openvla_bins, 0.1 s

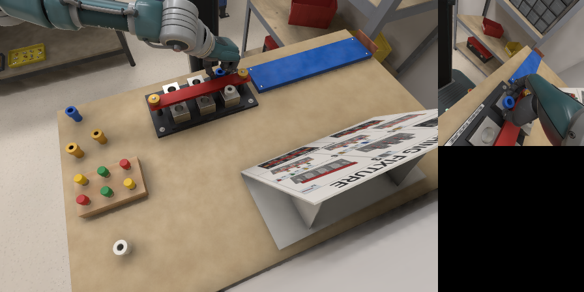R 3 -208 636, 0 42 91, 83 -50 24, 30, tips 16 25 124, 24 70 125, 6 69 125, -10 42 57, -22 41 52. Base. Camera 1386, 0 -46 -89

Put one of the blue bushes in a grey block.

128 128 128 128 128 128 106 128 128 128 128 128 128 128 128 129 128 128 129 128 128 129 128 128 128
